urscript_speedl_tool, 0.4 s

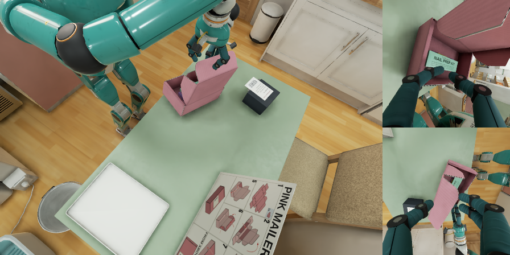R 89 406 425, 4 99 14, -86 -3 51, 48, tips 0 -33 145, 12 32 146, -12 32 146. L 131 594 592, -35 60 -72, -37 -80 -48, 23, tips 0 13 146, 12 -12 147, -12 -42 151. Base. Camera 717, 9 90 43, 99 -10 0

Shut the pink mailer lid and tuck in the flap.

speedl(in_tool([0.000, 0.000, 0.000, 0.00, 0.00, 0.00]), a=5) # right
rq_move(159) # right
set_thumb([0.000, 0.000, 0.000]) # right
set_index([0.000, 0.000, 0.000]) # right
set_middle([0.000, 0.000, 0.000]) # right
speedl(in_tool([0.222, -0.027, 0.018, 0.00, -0.23, -0.05]), a=5) # left
rq_move(233) # left
set_thumb([0.000, 0.000, 0.000]) # left
set_index([0.000, 0.000, 0.000]) # left
set_middle([0.000, 0.066, -0.011]) # left
set_base([0.000, 0.000, 0.000])
